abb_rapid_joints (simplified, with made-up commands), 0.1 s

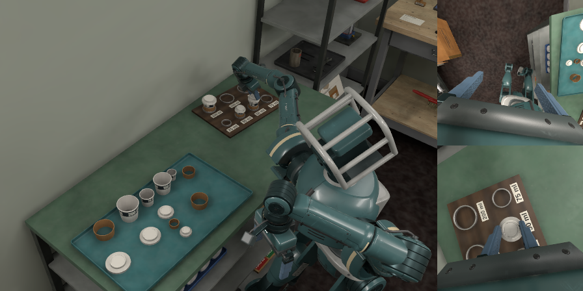R joints 72 124 -103 50 -90 79 -82, -152 -802 88, -42 -7 -90, -16 99 0, 38. L joints 156 31 -121 85 -37 105 -134, 378 176 428, 0 0 -100, 0 -100 0, 110. Torso joints 369. Base. Camera 820 736 1422, -34 -66 -67, -90 44 2
T_ROB_R: MoveAbsJ [72.5,124.3,-102.7,49.7,-90.3,78.6,-82.3], v10, fine, tool0;
T_ROB_R: g_MoveTo 38.0;
T_ROB_L: MoveAbsJ [156.4,30.6,-120.8,85.1,-37.2,105.2,-134.1], v10, fine, tool0;
T_ROB_L: g_MoveTo 110.0;
Set_torso [368.8];
Set_base [0.0,0.0,0.0];

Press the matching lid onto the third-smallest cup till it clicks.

T_ROB_R: MoveAbsJ [73.7,123.8,-104.7,49.6,-90.2,77.5,-81.8], v80, fine, tool0;
T_ROB_R: g_MoveTo 35.6;
Set_base [-0.3,0.0,0.0];
